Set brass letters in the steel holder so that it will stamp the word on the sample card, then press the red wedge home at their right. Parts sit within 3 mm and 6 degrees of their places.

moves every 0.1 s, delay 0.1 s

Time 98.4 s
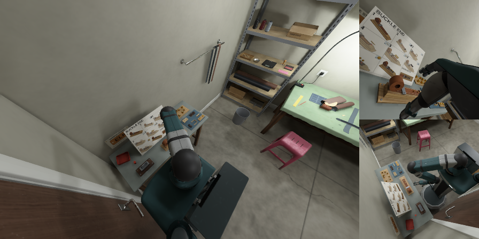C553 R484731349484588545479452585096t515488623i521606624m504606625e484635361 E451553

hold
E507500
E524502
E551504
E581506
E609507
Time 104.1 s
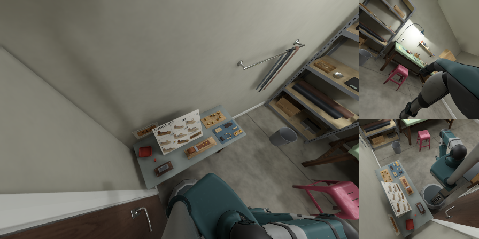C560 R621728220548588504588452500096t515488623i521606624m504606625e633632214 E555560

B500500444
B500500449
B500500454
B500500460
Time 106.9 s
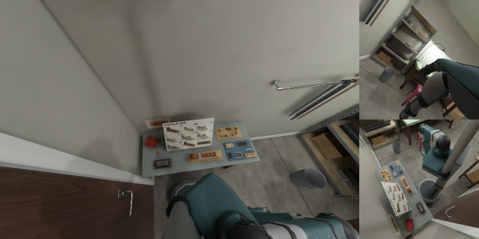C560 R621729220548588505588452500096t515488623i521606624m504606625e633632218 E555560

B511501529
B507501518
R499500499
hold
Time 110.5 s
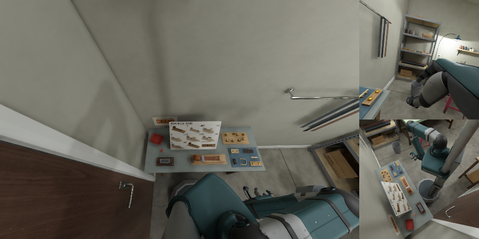C560 R635718250539575553592469477023t515519625i515571626m506544574e631613240 E555560

R513486548513496511500t501511498i502486497m500500498
R510486550511495512500t500503499i500497499m500499500
R508486552508495513500t500509499i500496499m500500499
R506487553506495514500t499499501i498508502m500500501
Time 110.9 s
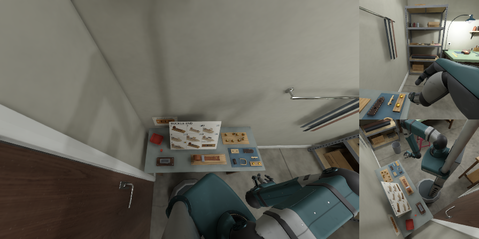C560 R639712272522571567597489479012t516526624i516563624m506543573e624597253 E555560

R505487554504495514500i499506501
R503486555502495514500m500500501
R500486555500495514500i500502500
R498487556498494514500t500499500
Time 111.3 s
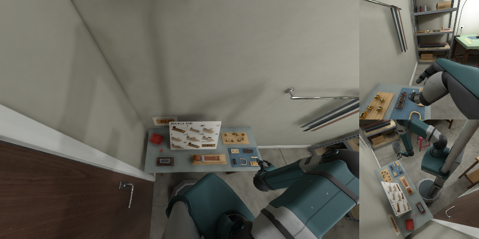C560 R640707295503571571599510486016t515524625i515569625m506544574e614581263 E555560

R496487556496494513500
R494488554494494512500
R493488552494495512500
R492490547494495510500
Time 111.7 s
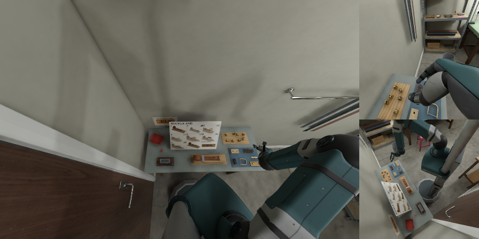C560 R637702318485574565596527492017t515524625i515569625m506544574e603571268 E555560

R492491540494495508500
R493493533494496507500
R494494526495497505500
R495496518497498504500
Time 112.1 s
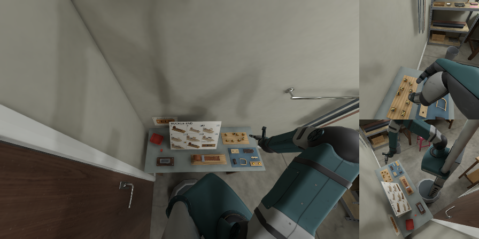C560 R634699332473577558593536495017t515524625i515569625m506544574e597569272 E555560

R497498512498499502500
R499499506499499501500
hold
hold
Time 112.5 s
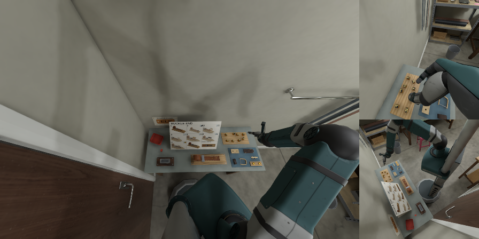C560 R633698335471578556592538496017t515524625i515569625m506544574e596570273 E555560

hold
R500501500
R500505500e500505500
R500511500e500511500
R500516500e500516500
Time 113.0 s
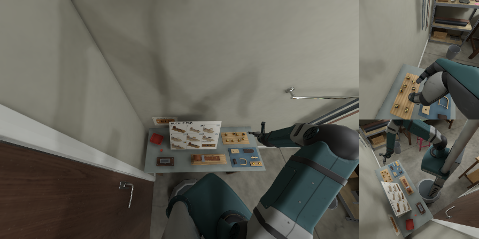C560 R633699335471578556592538496017t515524625i515569625m506544574e596570273 E555560

R500520500e500520500
R500525500e501524501
R500525500e501524501
R500523500e501523501
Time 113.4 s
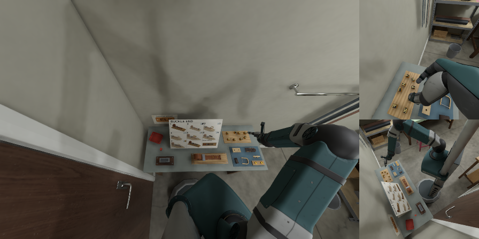C560 R633700335471578556592538496017t515524625i515569625m506544574e597571273 E555560

R500520499e500520500
R500520499e500520500
R500519500e500520500
R500520500e500520500
